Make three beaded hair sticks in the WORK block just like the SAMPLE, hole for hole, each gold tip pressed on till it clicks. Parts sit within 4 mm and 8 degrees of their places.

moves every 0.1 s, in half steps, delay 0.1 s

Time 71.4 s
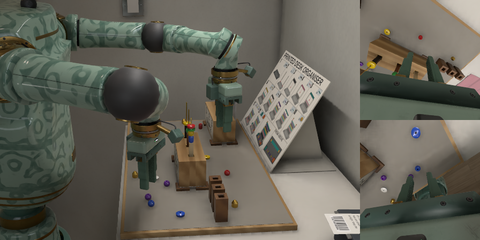C520 R478638511500600499460499408031e478560442 L526620551499600500537500407031e480566607

R494532540502530499500 L515598506501476497500
R494522527502522499500 L508594504499476498500
R494512515 L503578501499480498500
L500556500499486498500
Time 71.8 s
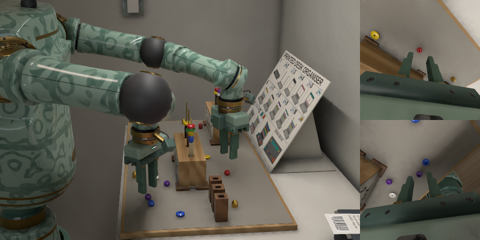C520 R477645519500600500442500418031e483564451 L529640553499600500553500415031e479576604

R500498500500500500500 L499528498
hold
L497500499500500500500
R498500501 L498498501
hold
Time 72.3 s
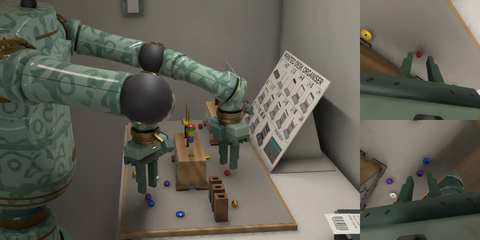C520 R477645519500600500442500418031e483565452 L529645553500600500557500418031e478580603

hold
hold
L496514499
L496530499
L496532499
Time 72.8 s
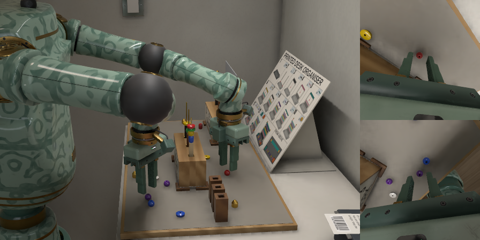C520 R477645519500600500442500418031e483565452 L529647553500600500557500418031e478581603

L498524501
hold
hold
hold
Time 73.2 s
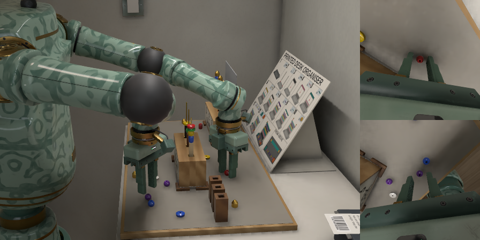C520 R477645519500600500442500418031e483565452 L529652552500600500557500418031e477584602

L500500500500500500469
hold
hold
hold
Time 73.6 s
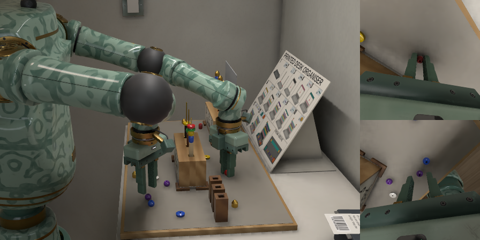C520 R477645519500600500442500418031e483565452 L529652553500600500557500418015e477584601

L498486501
L498464501
L497436503500504500500
L495412504500506500500
L487398506500508500500
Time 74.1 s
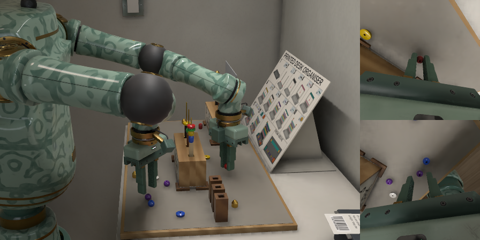C520 R477645519500600500442500418031e483565452 L529645553500600500556500417015e478580604

L483392512500508500500
L473394520501508502500
L463400527501508502500
L451410536501508502500
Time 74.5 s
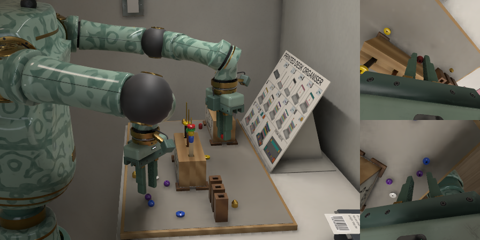C520 R477645519500600500442500418031e483565452 L525623555501600500551499414015e480569612

L439422546501508502500
L430434555501508502500
L423444560501508502500
L429460553501506502500
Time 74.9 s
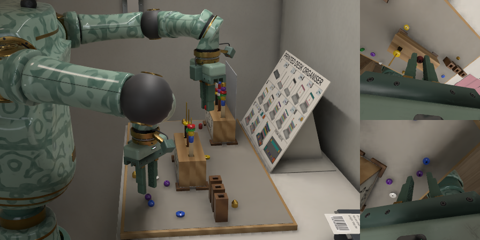C520 R477645519500600500442500418031e483565452 L514606564501600500546499411015e477558627

L443476543501506504500
L464490525
L485496511501502502500
hold
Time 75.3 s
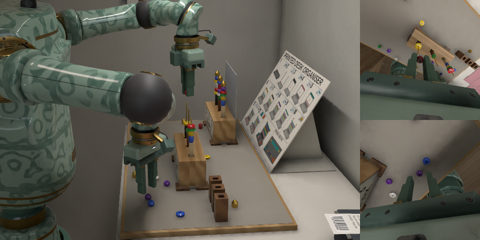C520 R477645519500600500442500418031e483565452 L502600573500600500542500409015e472553639

hold
L497500499
L497506499
L497518497
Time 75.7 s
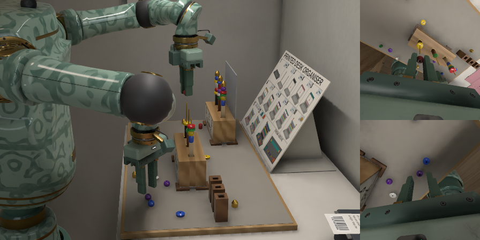C520 R477645519500600500442500418031e483565452 L501600574500600500542500409015e472552639

L497524499
L501522502
L503516503
L503512503
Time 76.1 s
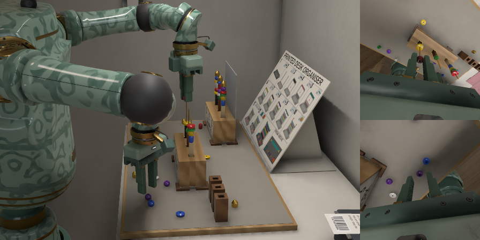C520 R477645519500600500442500418031e483565452 L501605574500600500542500409015e472555639

L501508502
hold
hold
L500498500
hold
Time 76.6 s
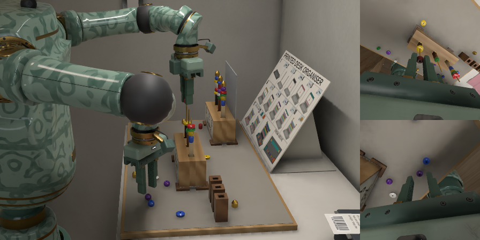C520 R477645519500600500442500418031e483565452 L502607574500600500542500409015e472557640

L500508500
L497528499e500528500
R500508500 L497544499
R503524501 L497550499
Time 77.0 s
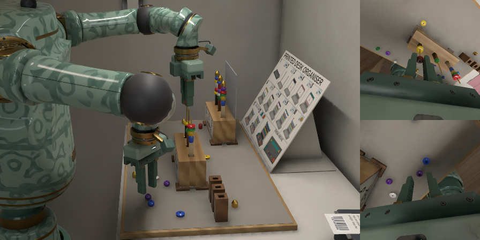C520 R477645519500600500442500418031e483565452 L502609574500600500542500409015e472559640

R502532499 L500546500
R500528500 L500534500
R498518501 L498520501
L497508499
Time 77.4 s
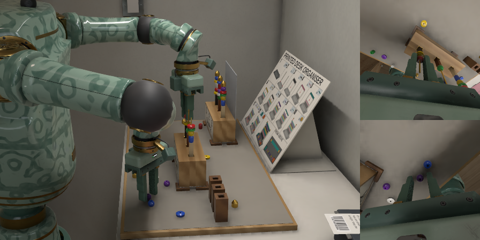C520 R477651519500600500442500418031e483569452 L502619574500600500542500409015e472566639

L498502501
R500498500 L500500500
R500498500500500500469 L500500500500500500512
hold
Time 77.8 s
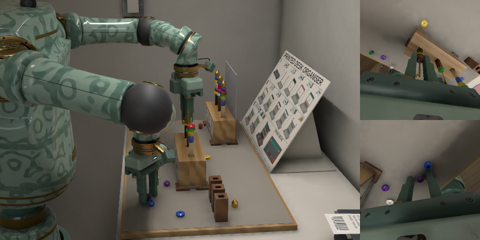C520 R477652519500600500442500418031e483569453 L502620574500600500542500409015e472567640

hold
hold
R500496500 L497496499
R500478500500498500500 L488480496
R503454503500496500500 L477464493
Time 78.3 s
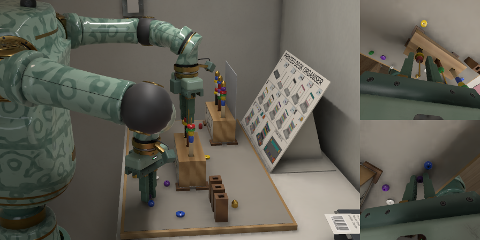C520 R477651519500600500442500418016e483569453 L502620574500600500542500409027e472566639

R513426513500490500500e504454501 L465456501500508500500
R524408521500486500500 L455460515500514500500
R535404528500484500500 L439490531500522500500
R541406533500484500500 L424520545500528500509e465526554
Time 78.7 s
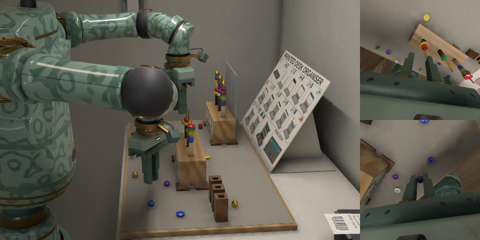C520 R480638522500600501448500415016e484560453 L495612574500600500537500407027e470561642

R544410538498484501500 L418540551501530502500
R549410538498482501500 L422544550501530502500
R551412540500482500500 L436538541501526502500
R551416540499484498500 L453528529500518500500
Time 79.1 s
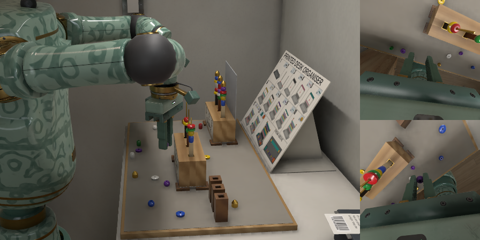C520 R490618529499600500459500409016e485547459 L479618584500600500517500401027e462567654

R552420542499484498500 L475514513500510500500
R552428542500486500500e505476547 L491504505
R541458533500488500500
R528492520502492499500
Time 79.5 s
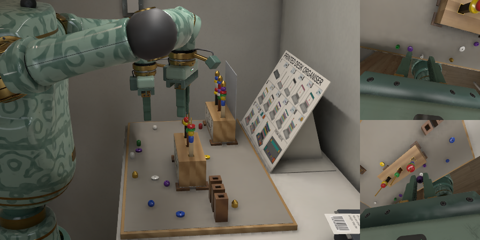C520 R501601538499600500469500405016e486539468 L472622588501600499508499400036e457570659

R513506508501496497500
hold
R498500501
hold
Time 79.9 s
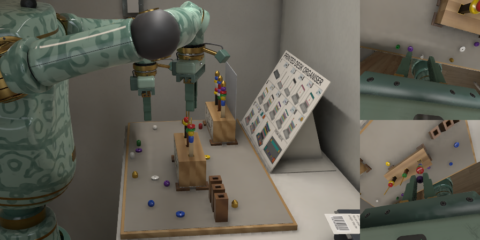C520 R505600541500600500473500404016e487540471 L473622588500600500508500400036e457570659

R498502501
R496512501
R494524502
R498524501
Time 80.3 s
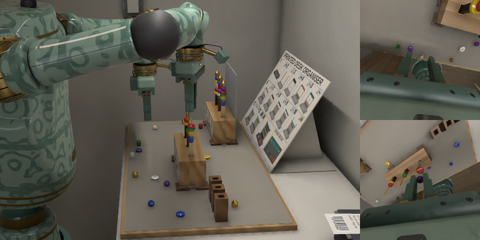C520 R504601541500600500473500404016e487541471 L473622588500600500508499400036e457570659

R504518499
R505514496
R503510497
hold
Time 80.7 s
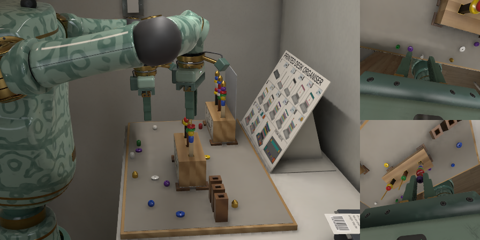C520 R505606541500600500473500404016e487544471 L473622588500600499508499400036e457570659

hold
hold
R498506501
R498512501
R497514499
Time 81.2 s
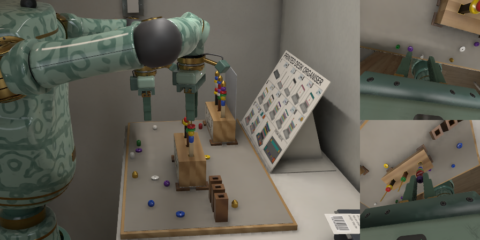C520 R505607541500600500473500404016e487544471 L473622588500600500508499400036e457570659

R497512499
R498508501
R498504501500500500512
R498502501
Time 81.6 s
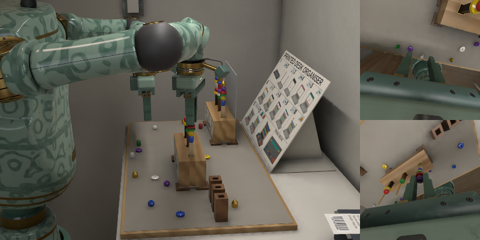C520 R505609541500600500473500404016e488546471 L473622588500600500508499400036e457570659

hold
hold
R500496500 L499502496
R500480500 L501512478
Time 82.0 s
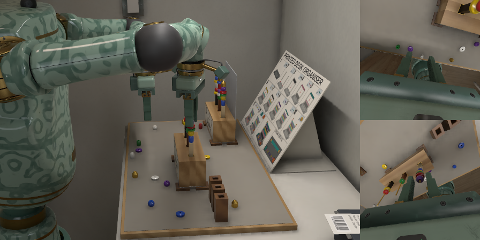C520 R505610541500600500473500404028e488546471 L473622588500600500508499400036e457570659

R501462497500498500500 L507524458
R511452484500496500500 L511536433e544532437
R525460466500496500504 L511546414e548542418
R538496449500494500500 L514552404500500500500e547546408
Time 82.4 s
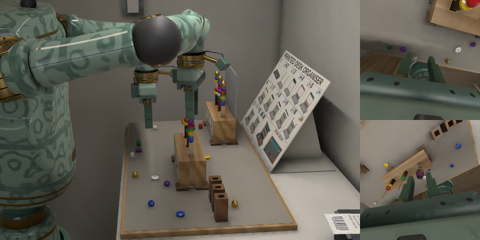C520 R506603540500600500475500403028e487542470 L474627579500600500508500400036e463573651

R545536440500492500500 L514552403e538544407
R549562439500492500500 L514554403e529546406
R546568442500494500500 L515550406e520542409
R541572446500494500500 L510542425e510536425
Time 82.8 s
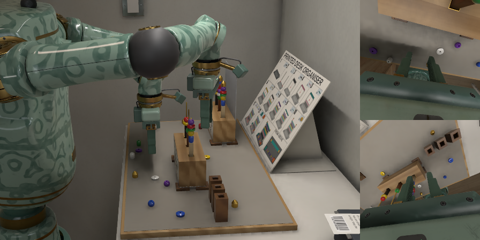C520 R515608528500600500480500402032e486548462 L477638559500600500508500400036e472583631

R540572449499492498500 L507530445
R538576451499492498500 L504516469
R535580454499492498500
R533584459500494500500
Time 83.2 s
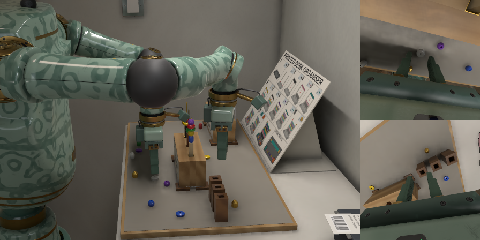C520 R524624517500600500485500401032e485560457 L479645547500600500508500400036e474588619

R526582466500494500500
R518570477499494498500 L498500501
R509550490499496498500
R502526499
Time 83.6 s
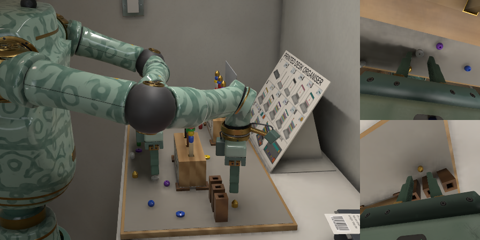C520 R530641510499600500489500401032e484571456 L479645547500600500508500400036e474588619

hold
hold
hold
L500514500
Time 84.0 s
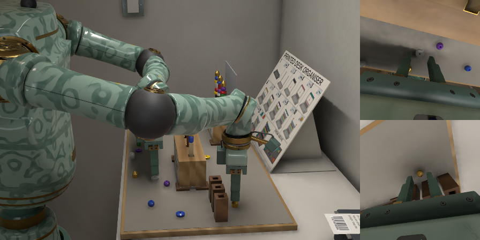C520 R530645510500600500490500400032e484573456 L479645547500600500508500400036e474588619

L501530502
L501532502
L500524500
hold
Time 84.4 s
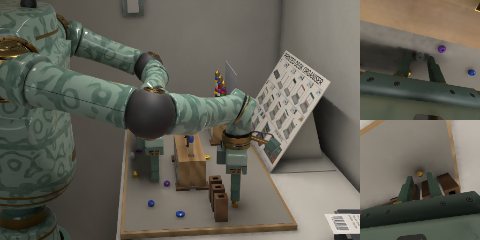C520 R530645510500600500490500400032e484573456 L479650547500600500508500400036e472592619

L498504501
L498500501
L498500501500500500464
hold
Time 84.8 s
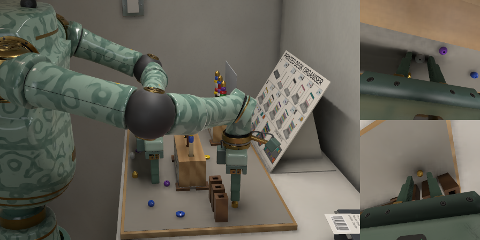C520 R530645510500600500490500400032e484573456 L479652547500600500508500400036e472593619

hold
hold
L500488500
L500470500
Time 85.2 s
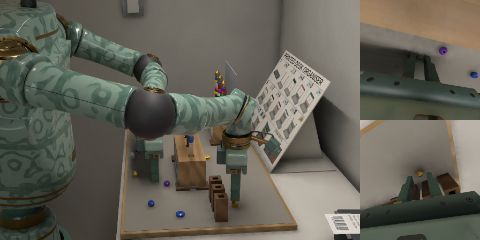C520 R530645510500600500490500400032e484573456 L479652547500600500508500400020e472593619

L503446501
L508424504e518450504
L515410508e519438506
L522406509e517432507
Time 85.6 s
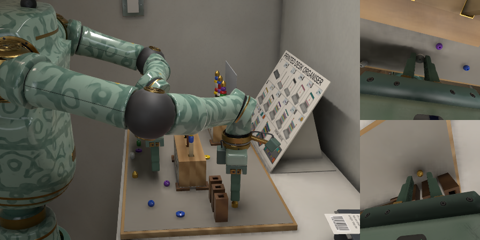C520 R530645510500600500490500400032e484573456 L480641547500600500508500400020e475585620

L530408513e513430508
L537410515e510432509
L542414519e506436511
L545418521e504442511
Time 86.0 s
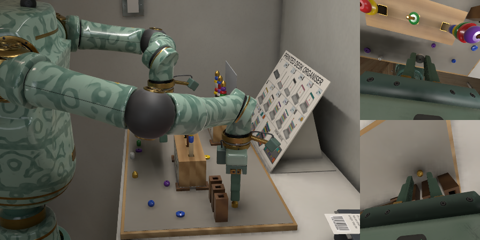C520 R530645510500600500490500400032e484573456 L486622550500600500508500400020e478571622

L550420523e501446510
L554422524e500448506
L548434522e499456503
L535450518e498470501
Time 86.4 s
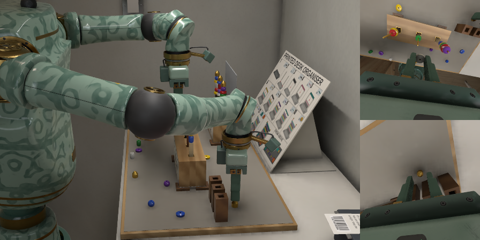C520 R530645510500600500490500400032e484573456 L497605555500600500508500400020e478559624

L523470511
L510488505
hold
hold
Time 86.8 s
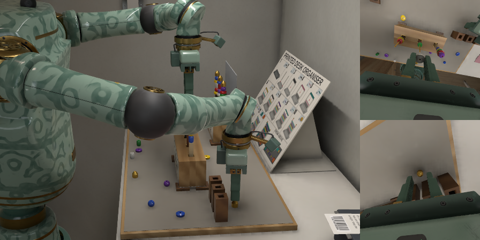C520 R530645510500600500490500400032e484573456 L503598557500600500508500400020e478555624

hold
L495522497
L493542498
L498540501
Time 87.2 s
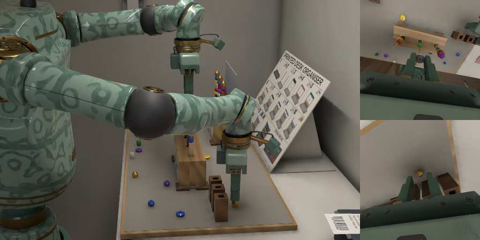C520 R530645510500600500490500400032e484573456 L502601557500600500508500400020e478556624

L503524501
L504514501
L503510501
hold
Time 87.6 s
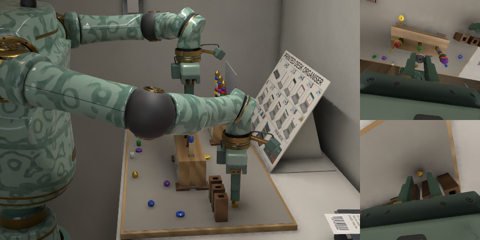C520 R530645510500600500490500400032e484573456 L503606557500600500508500400020e478560625

hold
hold
L497516499
R500502500 L497534499
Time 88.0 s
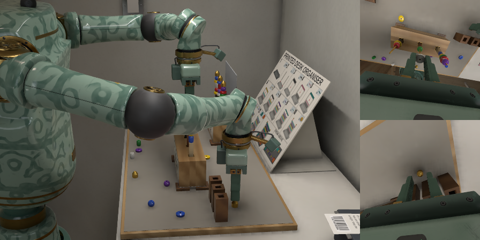C520 R530645510500600500490500400032e484573456 L503607557500600500508500400020e478561625

R500516500 L498544501
R500528500 L498544501e498538501
R498530501 L498534501e497534499
R497524499 L497522499
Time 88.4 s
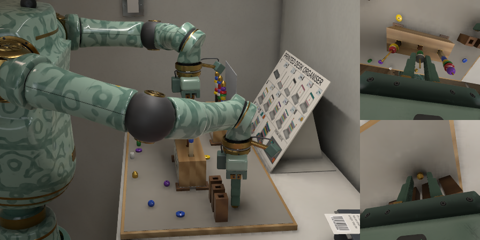C520 R530649510500600500490500400032e484575457 L503616557500600500508500400020e477567625

R499512498 L497512499
R498504501
L500502500
R498498501500498500469 L500500500500500500512
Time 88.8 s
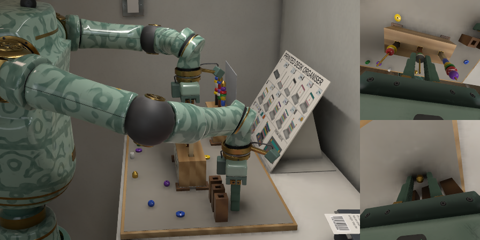C520 R530651510500600500490500400032e484577457 L503619557500600500508500400020e477570625

hold
L498498501
hold
R500496500 L496496501
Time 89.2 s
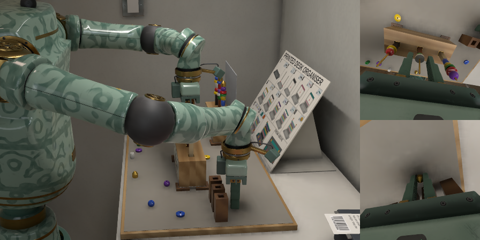C520 R530651510500600500491500400015e484576457 L503619557500600500508500400032e477571625

R498476501 L487482498
R497452503 L475470500
R491424510 L463478508
R482406521 L454496520
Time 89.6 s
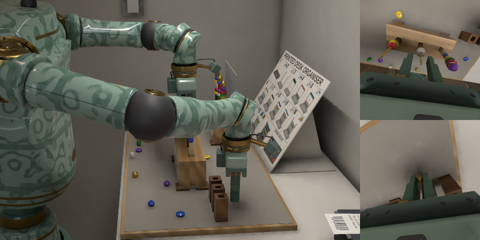C520 R530645510500600500491500400015e484574456 L499615557500600500508500400032e477568626

R473402532 L444526534
R464404544 L434550543500500500497e477536550
R458410552 L427562548e470550555
R454416558 L427564548e467548551
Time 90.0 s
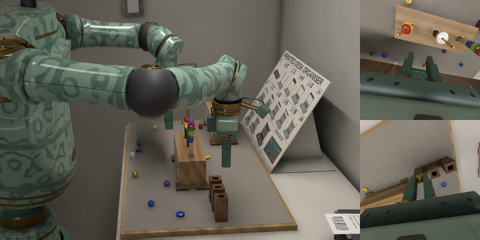C520 R524625517500600500491500400015e485562456 L487622565501600500508500400029e474570634

R449422562 L427564546e462546551
R446426565 L429564545e459546548
R445430567 L429562547e453548548
R446438565 L431560546
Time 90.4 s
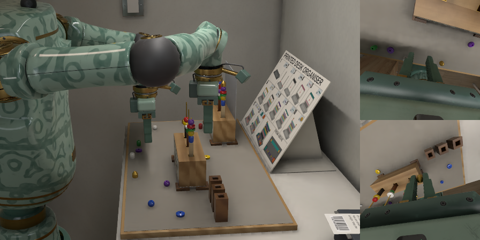C520 R513608530500600500491500400015e487551462 L472635574501600500508500400029e465581645

R455450553 L443550536
R467464539 L458536525
R482482521 L479518513
L493504504
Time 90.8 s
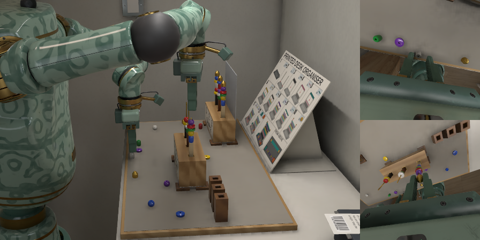C520 R505599541500600500491500400015e487542470 L461645581500600500508500400029e456588653

hold
hold
R496516501
R495532504 L500500500
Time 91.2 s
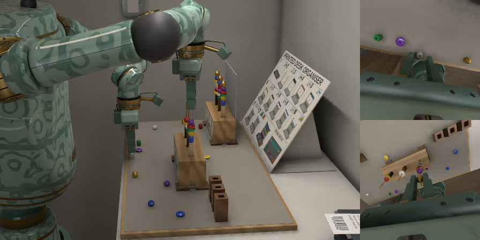C520 R505599541500600500491500400015e487541471 L461645581500600500508500400029e455589654

R498532501
R503520497
R503510497
R502506499
